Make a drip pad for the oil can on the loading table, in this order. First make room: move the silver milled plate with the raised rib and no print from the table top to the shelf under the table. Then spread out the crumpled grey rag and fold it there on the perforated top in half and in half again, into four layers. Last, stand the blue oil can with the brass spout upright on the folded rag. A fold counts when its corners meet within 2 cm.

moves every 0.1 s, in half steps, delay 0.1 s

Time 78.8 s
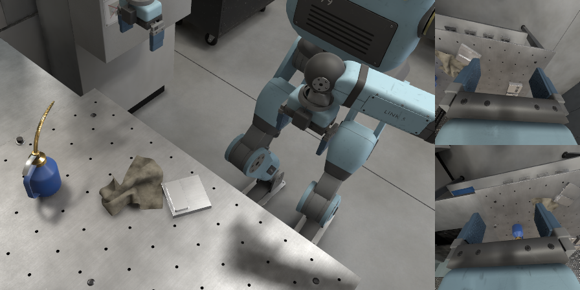C549 R470681489500600500577500436094e458650588 L564684416500600500577500436094e659651386

hold
R502506491500508500500 L500494500
R508516475500520500493 L500484500
R517530451500538500500 L500468500
R524544428500558500495 L500450500
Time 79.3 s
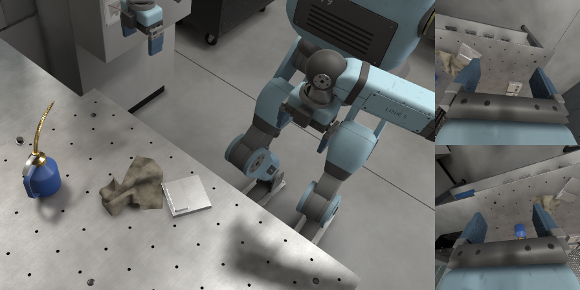C549 R471683486500600500569500428087e458650585 L564681416500600500577500436094e659650386

R530554412500572500500 L499438499
R534560404500580500495 L500434500
R535562403500582500500e512518401 L500434500e498450506
R534560402499582501495 L500438500e503434508
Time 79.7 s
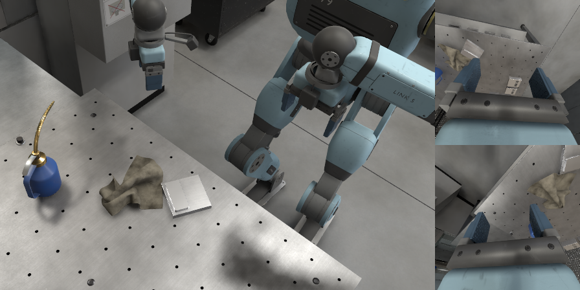C549 R478696466500600501520501402077e459654567 L564667416500600500577500436094e657645387

R534560402499582501500 L500448500e502454507
R535562400499582501494 L500464500e499478504
R534562399499582501500 L501482499e501492501
R535560400497582500497 Le501494501
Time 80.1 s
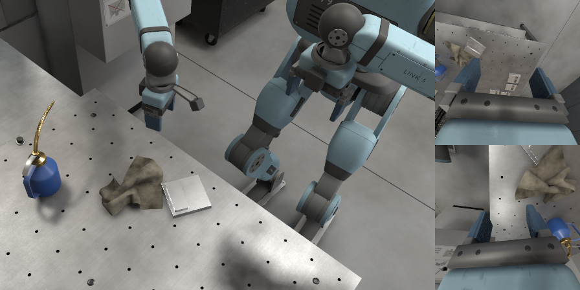C549 R486709444500600501458501409066e464659544 L564657416500600500577500436094e657635388

R533562406497576500500 L500500500
R530560415500568500500
R525560426500554500500
R521560441499538501500
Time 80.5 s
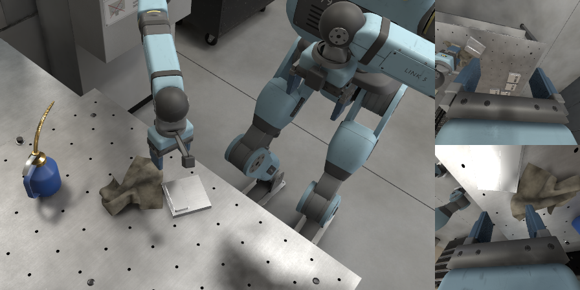C549 R493723424501600501417501445063e475667524 L564657416500600500577500436094e658634388

R514560454499526501500 L500500500
R512556462499520501500
R510546471497514500500
R507530480497508500500
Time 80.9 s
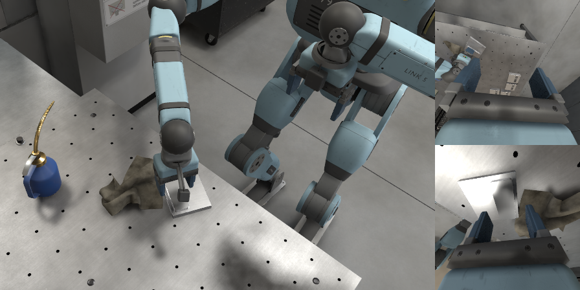C549 R497736414500600501407500462063e485674513 L564657416500600500577500436094e658634388

R502516489500504500500
R501504496
hold
R500500500
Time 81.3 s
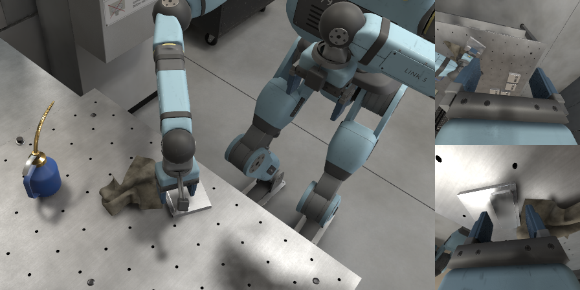C549 R497739412500600501406500465063e488676510 L564657416500600500577500436094e658634388

hold
R500502503
R502506504
R502510504
R502510504500498500500
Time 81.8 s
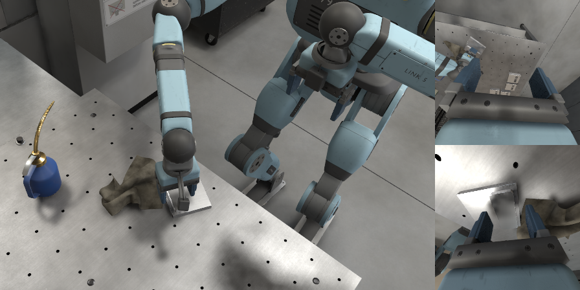C549 R498739413500600500406500465063e488676511 L564657416500600500577500436094e658634388

R502510504
R500510503
R501510501
R500512500
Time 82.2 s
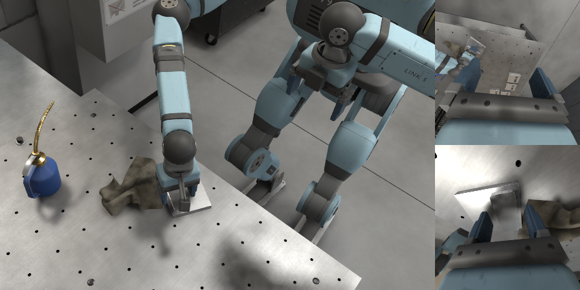C549 R498742413500600500407500464063e488677511 L564657416500600500577500436094e658634388

R500512500
R500510500
R500510500
R500500500
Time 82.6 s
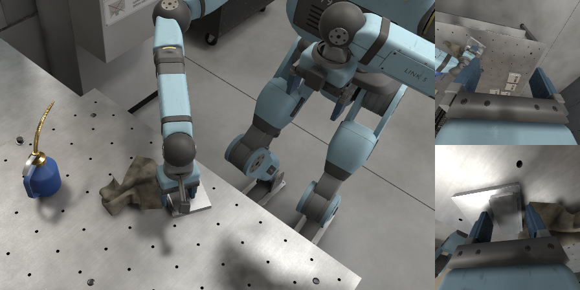C549 R498743413500600500407500464063e488678511 L564657416500600500577500436094e658634388

hold
hold
hold
hold
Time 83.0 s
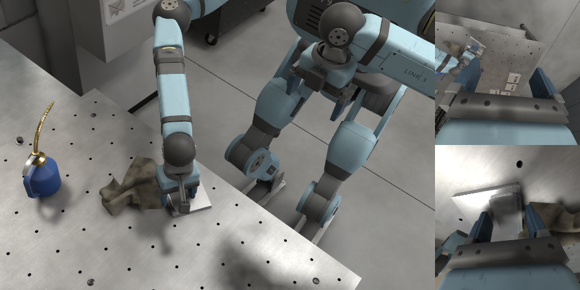C549 R498743413500600500407501464063e488678511 L564657416500600500577500436094e658634388

hold
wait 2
R500498500500500500460
R500498500500500500460
R500498500500500500460
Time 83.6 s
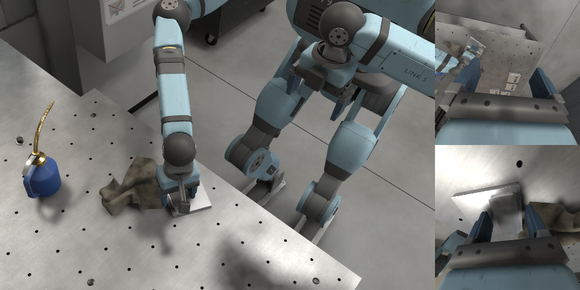C549 R498743413500600500407500464063e488678511 L564657416500600500577500436094e658634388

R500500500500500500460
R500500500500500500490
R500500500500500500490
R500498500500500500490
R500486500
R500470500
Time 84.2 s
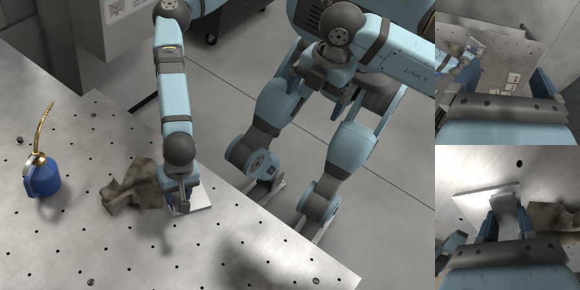C549 R498743413500600500407500464038e488678511 L564657416500600500577500436094e658634388

R500452500
R501444501
R500460500
R501484499
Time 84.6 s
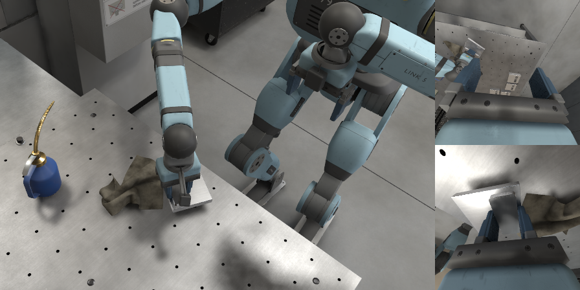C549 R498735413500600500407500464038e486674512 L564657416500600500577500436094e658634388

hold
hold
hold
hold
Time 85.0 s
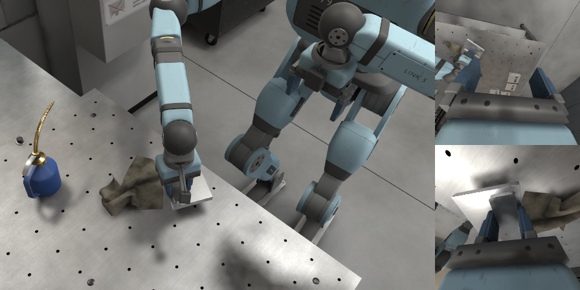C549 R498733413500600500407500464038e486673512 L564657416500600500577500436094e658634388

R501488517
R499478534499502499500
R493466556499504499500
R493460571500510500500
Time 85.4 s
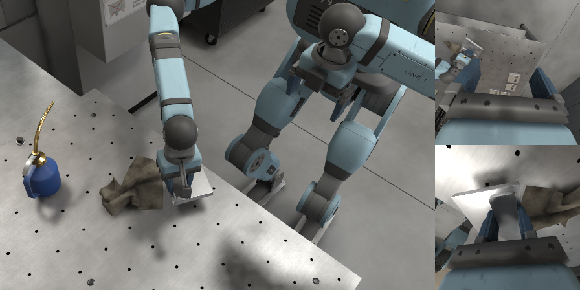C549 R498731417500600500406500465038e483672515 L564657416500600500577500436094e658634388

R493468574500524500500
R494480570501540499500
R494492561501552499500
R495500557501558499500
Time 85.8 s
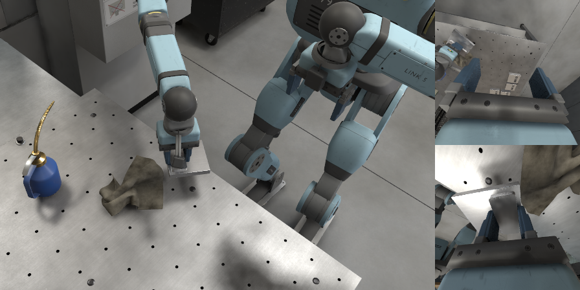C549 R496725432500600499402500482038e472669529 L564657416500600500577500436094e658634388

R496502555501562499500
R495500554501562499500
R493500553500560500500
R495500554500560500500
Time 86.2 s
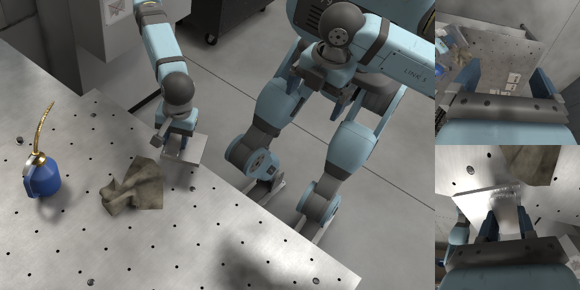C549 R495726445500600500404500528038e467671541 L564657416500600500577500436094e658634388

R495500554501562499500
R496500553501562499500
R496502553500562500500
R495502554500560500500
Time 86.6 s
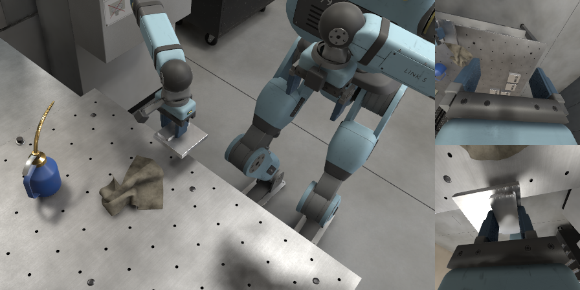C549 R494726456500600500428500569038e463672552 L564657416500600500577500436094e658634388

R495500554499560499500
R496500553499562499500e490498550
R496500553501562499500
R496500553501560499500
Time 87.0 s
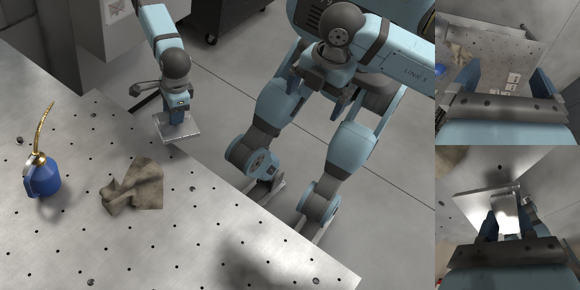C549 R492727468500600499468501595038e461673563 L564657416500600500577500436094e658634388

R495500554500560500500
R495500554500562500500
R496500553500562500500
R495502551500560500500
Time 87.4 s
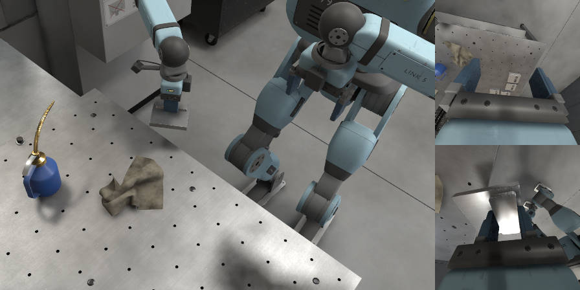C549 R491728480500600500515500599038e460674575 L564657416500600500577500436094e658634388

R492508551500556500500
R489518552500550500500e502498552
R482542548500536500500e504504549
R476566545500522500500e507514549
